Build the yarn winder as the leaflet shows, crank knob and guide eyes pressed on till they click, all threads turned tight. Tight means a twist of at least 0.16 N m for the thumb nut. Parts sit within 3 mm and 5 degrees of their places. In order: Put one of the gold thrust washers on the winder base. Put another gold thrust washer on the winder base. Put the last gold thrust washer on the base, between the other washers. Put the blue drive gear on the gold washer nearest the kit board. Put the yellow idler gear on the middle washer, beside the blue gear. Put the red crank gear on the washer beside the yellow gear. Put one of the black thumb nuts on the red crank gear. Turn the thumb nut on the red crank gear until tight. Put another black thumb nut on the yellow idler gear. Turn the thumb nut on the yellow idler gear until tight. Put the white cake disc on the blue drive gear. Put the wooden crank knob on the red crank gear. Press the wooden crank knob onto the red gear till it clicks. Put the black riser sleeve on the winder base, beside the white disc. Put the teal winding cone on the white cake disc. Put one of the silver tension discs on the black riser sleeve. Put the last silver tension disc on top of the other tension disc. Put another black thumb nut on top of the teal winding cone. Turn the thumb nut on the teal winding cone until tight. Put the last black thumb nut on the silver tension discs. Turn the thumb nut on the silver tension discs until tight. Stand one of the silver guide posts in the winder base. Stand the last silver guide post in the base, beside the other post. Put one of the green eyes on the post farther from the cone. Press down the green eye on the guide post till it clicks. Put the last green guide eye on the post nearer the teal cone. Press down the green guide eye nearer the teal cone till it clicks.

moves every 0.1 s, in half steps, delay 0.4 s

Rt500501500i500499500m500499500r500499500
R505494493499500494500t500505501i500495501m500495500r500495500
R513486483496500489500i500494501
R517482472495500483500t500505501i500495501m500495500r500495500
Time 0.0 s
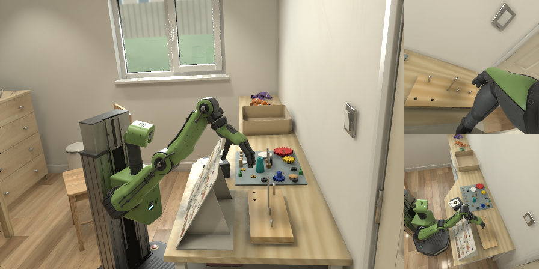C518 R526624540500600500586500449096t515488623i521606624m504606625r487607622e457629561

R517480468497502482500t500504501i500498500m500499500r500497500
R514480465497502482500t500512502i500494501m500498500
R510480464497502482500t500501500i499500500m500499500r500499500
R508480464497502482500t500508501i500496501m500497500
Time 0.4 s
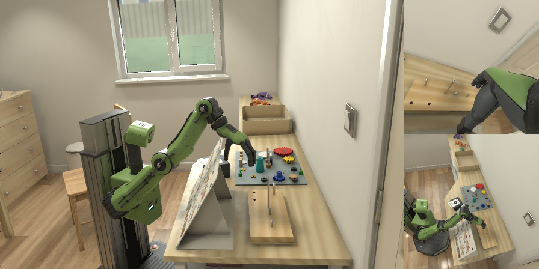C518 R528621537507600498586493449092t515493624i521599625m504601625r488601622e457630560

R508482464497504484500t500495499i500502499m500498500
R503484473498502488500m500499500
hold
R501498496500500498500
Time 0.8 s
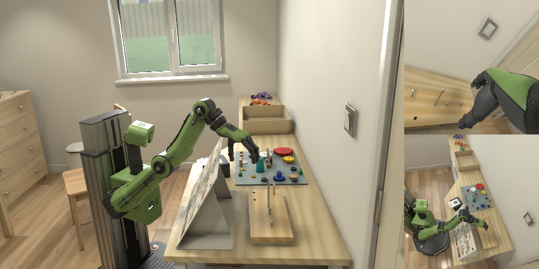C518 R531618531518598496584483448084t515499625i521597626m504600625r488599622e457631556

R502500500
hold
R500498500
R500492502e500492500
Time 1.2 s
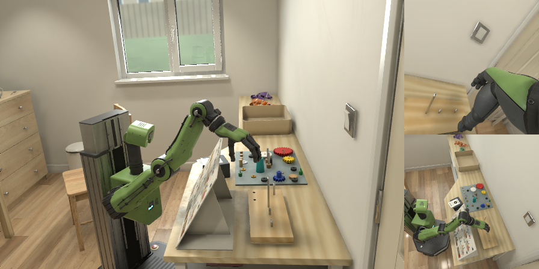C518 R532615526524597494582476447087t515496625i521598625m504598625r488599622e457632553

R500484502e500486500
R500480500e502480500
R500474500e500474500
R500466500e500466500
R500458500e500458500
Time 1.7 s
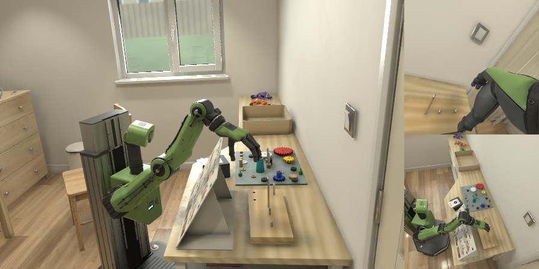C518 R532614526524597494581476447087t515496625i521598625m504598625r488599622e457632554

R500452500e496450503
R500448500e489440506
R500442500e478426512
R500444500e485434509
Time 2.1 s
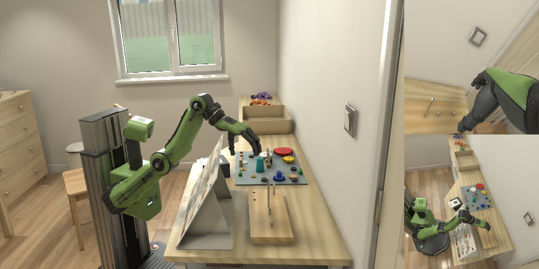C518 R532608526524597494581476447087t515496625i521598625m504598625r488599622e457626554

R500448500e494446503
R502452500e500452500
R502454500e502454500
R500448500e498450500
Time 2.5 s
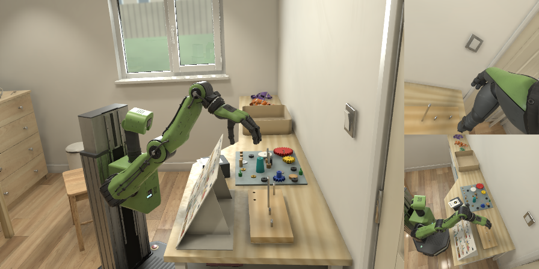C518 R532597526524597494581476447087t515496625i521598625m504598625r488599622e455614555

R500450500e498452500
R500452500e498452500
R500452500e500454500
R502452500e498452500
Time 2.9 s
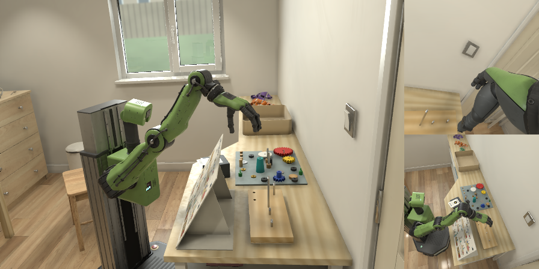C518 R532586526524597494581476447087t515496625i521598625m504598625r488599622e454601555

R500450500e496450501
R500450500e496448503
R500452500e502456498
R500452500e502456500
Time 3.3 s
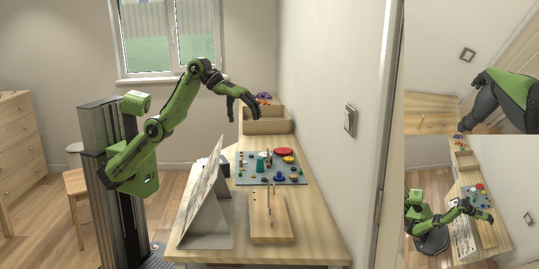C518 R532577526524597494581476447087t515496625i521598625m504598625r488599622e454593555

R502452500e498452500
R500448500e494446503
R500448500e494448503
R500448500e496448503
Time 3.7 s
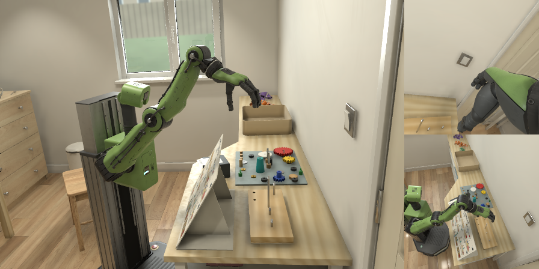C518 R532567526524597494581476447087t515496625i521598625m504598625r488599622e454583555

R500454500e504458497
R500454500e504458497
R502454500e502456498
R500448500e494446503
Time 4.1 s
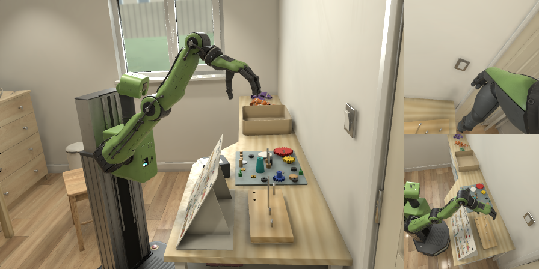C518 R532557526524597493581476447087t515496625i521598625m504598625r488599622e454573555

R500450500e496450503
R500450500e496448503
R502454500e502456498
R500448500e498450500
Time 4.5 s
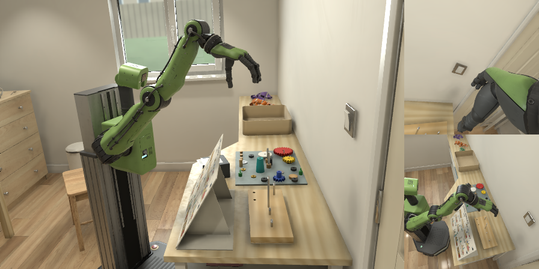C518 R532548526524597494581476447087t515496625i521598625m504598625r488599622e455564555

R500450500e498452500
R498450500e498450500
R500452500e502456500
R502452500e502454500
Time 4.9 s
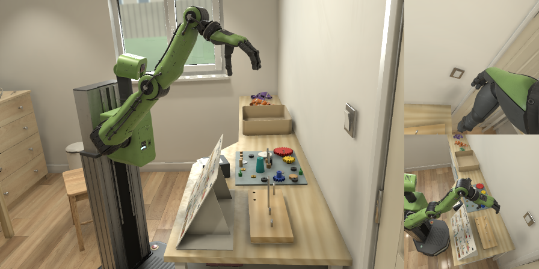C518 R532536526524597494581476447087t515496625i521598625m504598625r488599622e454551555

R502454500e502454500
R500456500e506460497
R500460500e513472492
R500466500e517480491
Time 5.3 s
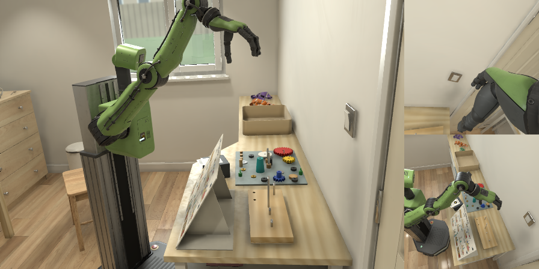C518 R532527526524597494581476447087t515496625i521598625m504598625r488599622e455544555

R500474500e509482494
R500482500e502484500
R498488500e498488500
hold
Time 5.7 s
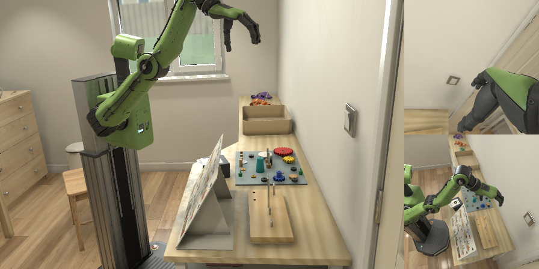C518 R532518526524597494581476447087t515496625i521598625m504598625r488599622e457535554

R500498500
hold
hold
hold
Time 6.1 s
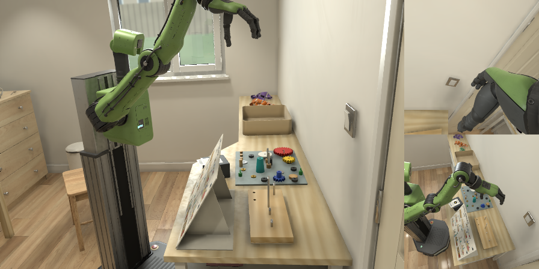C518 R532515526524597494581476447087t515496625i521598625m504598625r488599622e457533553

R500494502e500496500
R500484502e500484500
R500470500e500470500
R500454500e493450503
R500442500e483432509
R498440500e484428511
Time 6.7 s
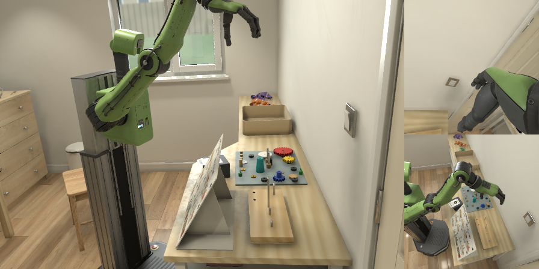C518 R532515526524597494581476447087t515496625i521598625m504598625r488599622e457532554

R498446500e489438506
R502450500e496448503
R502452500e498452500
R502450500e498450500
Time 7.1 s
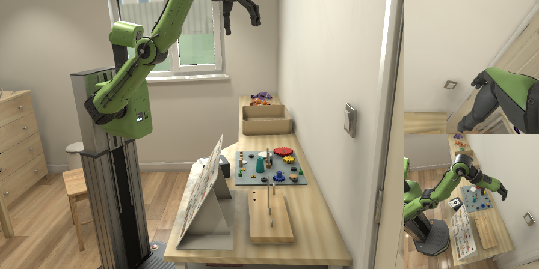C518 R531504526524597494581476447087t515496625i521598625m504598625r488599622e455519555

R500452500e500454500
R500452500e504458497
R500460500e515474491
R502474500e518488488
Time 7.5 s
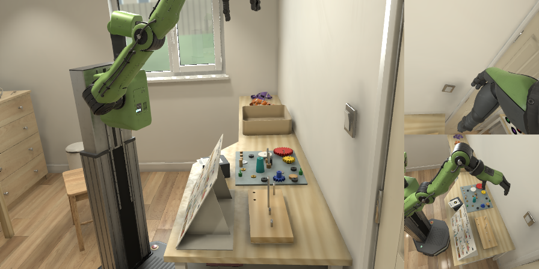C518 R532495526524597494581476447087t515496625i521598625m504598625r488599622e454511555

hold
hold
hold
R496496503
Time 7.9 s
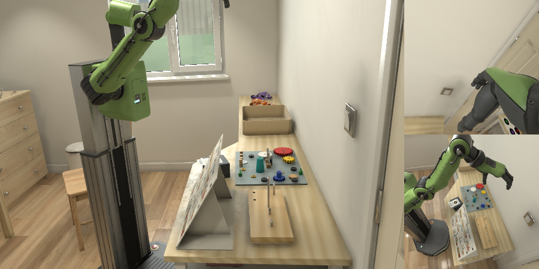C518 R531486526524597494581476447088t515496625i521598625m504598625r488599622e456502554

hold
E497502
E481511
E453527
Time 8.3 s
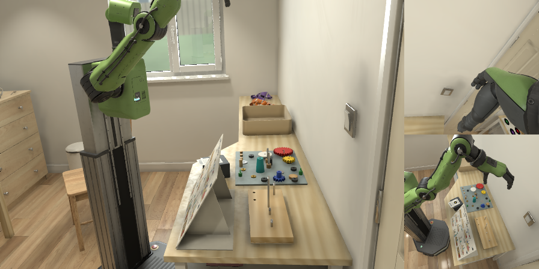C518 R532486526524597494581476447088t515496625i521598625m504598625r488599622e457502553

E418548
E386567
E362581
E351587
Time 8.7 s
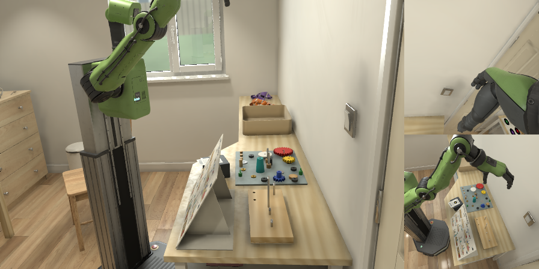C518 R532485526524597494581476447088t515496625i521598625m504598625r488599622e457502553

E354585
E371576
E400559
E437537
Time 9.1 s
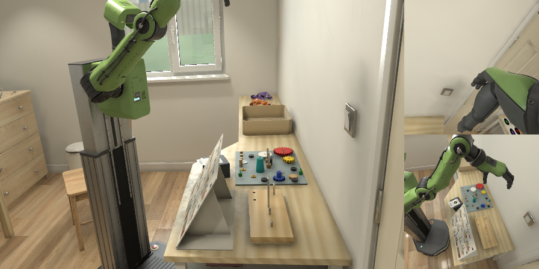C518 R532485526524597494581476447088t515496625i521598625m504598625r488599622e457502553

hold
hold
hold
R500500500
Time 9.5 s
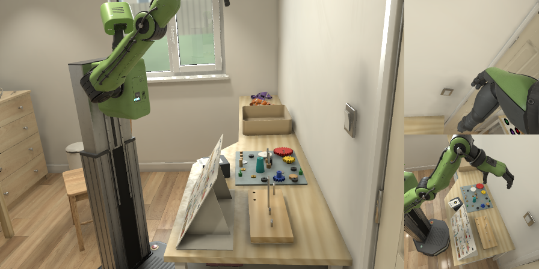C518 R532485526524597494581476447088t515496625i521598625m504598625r488599622e457502553

hold
hold
R487508473506506502500
R474520444511512504500
R462530419515516505500
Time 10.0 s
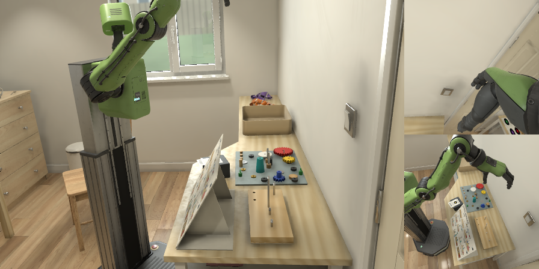C518 R532485526524597494581476447088t515496625i521598625m504598625r488599622e457502553

R457534409518518503500
R451538407518520503500
R447540408518520503500
R444540409518522503500
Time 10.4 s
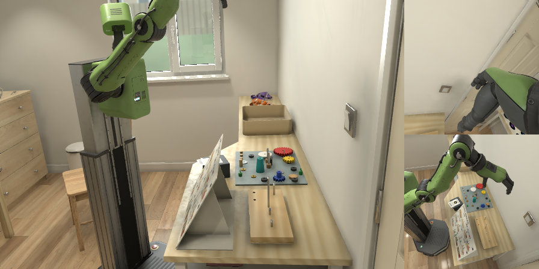C518 R528488519523597498579480442088t515496625i521598625m504598625r488599622e456503550

R442542409518522503500
R440546410518522503500
R439548412516522503500
R438550416514522502500
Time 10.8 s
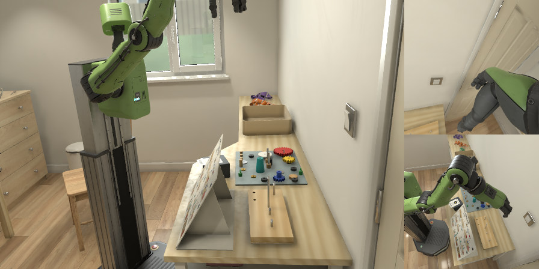C518 R518496501521598507570490429088t515496625i521598625m504598625r488599622e455509539

R437552420513522504500
R434552423513524504500
R431552424512524502500
R431554424510524501500
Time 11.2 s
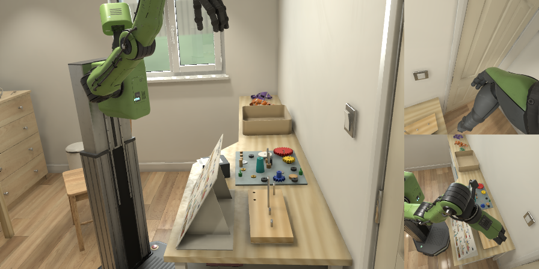C518 R506505483521597515558501418088t515496625i521598625m504598625r488599622e450514528

R431556426510524503500
R430554428508526502500
R429554432508526502500
R426556435508526502500
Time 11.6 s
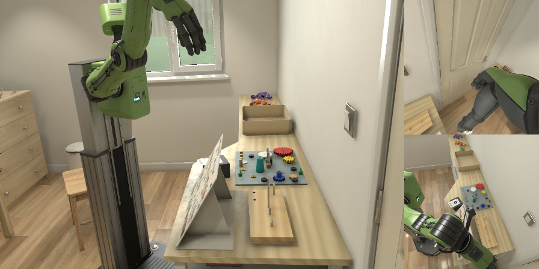C518 R493515467522595521543509410088t515496625i521598625m504598625r488599622e444521518

R425558439507526504500
R422558440507528504500
R421558444507528504500
R418560447506528506500
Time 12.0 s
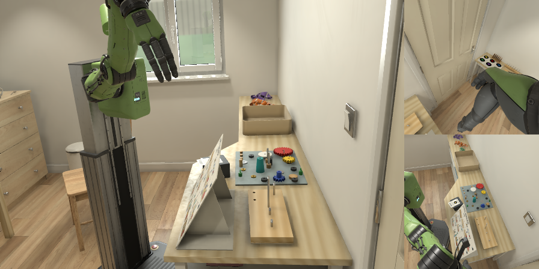C518 R477527451525594523524516404088t515496625i521598625m504598625r488599622e435531507

R419560450505526506500
R419560450505528506500
R417558451503528505500
R416558455502528507500
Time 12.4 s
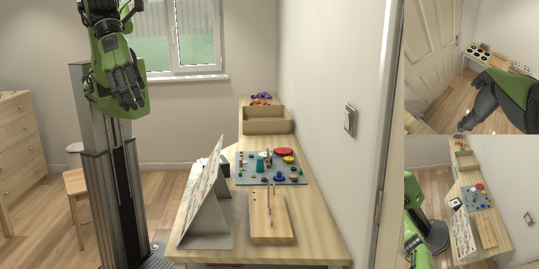C518 R461539439527594522505522403088t515496625i521598625m504598625r488599622e427540501

R415558457502528507500
R414560459502530507500
R414558461500530508500
R413558463499530510500
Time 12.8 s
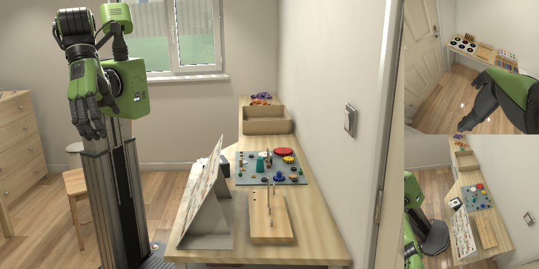C518 R446550429527594520487524404088t515496625i521598625m504598625r488599622e420545497

R412558466499530510500
R410558468499530510500
R411558470497530510500
R410558472497530510500
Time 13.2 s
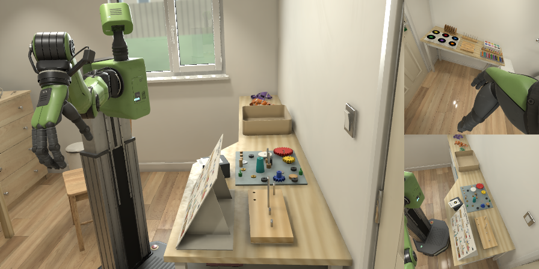C518 R426563420526596514464523410088t515496625i521598625m504598625r488599622e408554494

R409556476497530510500
R407556477496530511500
R408556480495530511500
R407558484495532511500
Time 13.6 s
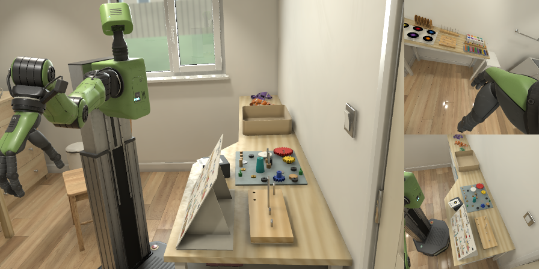C518 R407576413522597508444519419088t515496625i521598625m504598625r488599622e398559493

R408556486495530511500
R411552491494528513500
R416548493495526511500
R428540496495522511500
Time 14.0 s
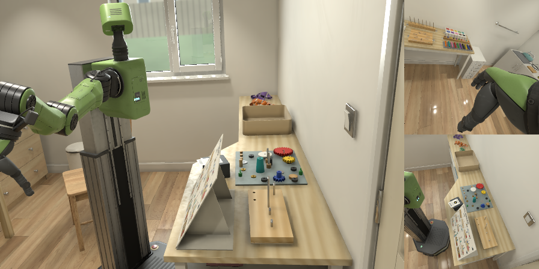C518 R388587408516599502427513433088t515496625i521598625m504598625r488599622e390563494

R440534498495520509500
R454528500496516507500
R465520499496512505500
R481510500
